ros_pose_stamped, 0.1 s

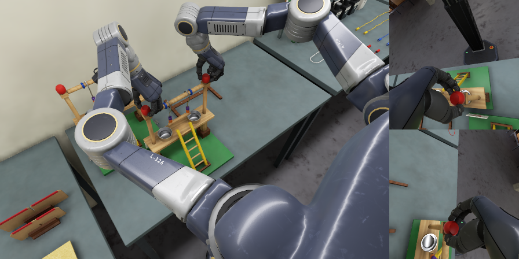R 585 -101 368, 10 22 -97, -42 -88 -24, 24, tips 15 27 124, 24 67 125, 6 67 125, -10 42 56, -22 42 51. L 580 148 369, 20 12 -97, 83 50 23, 24, tips 15 -27 125, 24 -67 125, 7 -67 126, -10 -43 56, -22 -42 50. Base. Camera 75 316 951, 48 -34 -81, -59 -81 -1
right_pose: {position: {x: 0.5851, y: -0.1010, z: 0.3683}, orientation: {x: -0.968, y: 0.217, z: -0.024, w: 0.120}}
right_gripper: {position: 0.0243}
right_thumb: {thumb_x: 0.0151, thumb_y: 0.0273, thumb_z: 0.1243}
right_index: {index_x: 0.0237, index_y: 0.0666, index_z: 0.1253}
right_middle: {middle_x: 0.0064, middle_y: 0.0667, middle_z: 0.1251}
right_ring: {ring_x: -0.0100, ring_y: 0.0424, ring_z: 0.0561}
right_little: {little_x: -0.0217, little_y: 0.0416, little_z: 0.0509}
left_pose: {position: {x: 0.5801, y: 0.1479, z: 0.3693}, orientation: {x: 0.488, y: 0.865, z: 0.100, w: 0.059}}
left_gripper: {position: 0.0242}
left_thumb: {thumb_x: 0.0152, thumb_y: -0.0274, thumb_z: 0.1245}
left_index: {index_x: 0.0240, index_y: -0.0669, index_z: 0.1252}
left_middle: {middle_x: 0.0067, middle_y: -0.0665, middle_z: 0.1256}
left_ring: {ring_x: -0.0099, ring_y: -0.0430, ring_z: 0.0558}
left_little: {little_x: -0.0219, little_y: -0.0423, little_z: 0.0504}
base: {forward: 0.0000, left: 0.0000, turn_left: 0.000}

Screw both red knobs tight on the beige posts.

right_pose: {position: {x: 0.5846, y: -0.1015, z: 0.3685}, orientation: {x: -0.965, y: 0.232, z: -0.028, w: 0.118}}
right_gripper: {position: 0.0272}
right_thumb: {thumb_x: 0.0151, thumb_y: 0.0253, thumb_z: 0.1243}
right_index: {index_x: 0.0236, index_y: 0.0686, index_z: 0.1252}
right_middle: {middle_x: 0.0064, middle_y: 0.0687, middle_z: 0.1251}
right_ring: {ring_x: -0.0104, ring_y: 0.0419, ring_z: 0.0567}
right_little: {little_x: -0.0210, little_y: 0.0408, little_z: 0.0515}
left_pose: {position: {x: 0.5812, y: 0.1487, z: 0.3694}, orientation: {x: 0.502, y: 0.857, z: 0.104, w: 0.060}}
left_gripper: {position: 0.0267}
left_thumb: {thumb_x: 0.0162, thumb_y: -0.0254, thumb_z: 0.1245}
left_index: {index_x: 0.0240, index_y: -0.0689, index_z: 0.1252}
left_middle: {middle_x: 0.0067, middle_y: -0.0685, middle_z: 0.1256}
left_ring: {ring_x: -0.0100, ring_y: -0.0432, ring_z: 0.0557}
left_little: {little_x: -0.0215, little_y: -0.0423, little_z: 0.0503}
base: {forward: 0.0001, left: -0.0001, turn_left: 0.000}
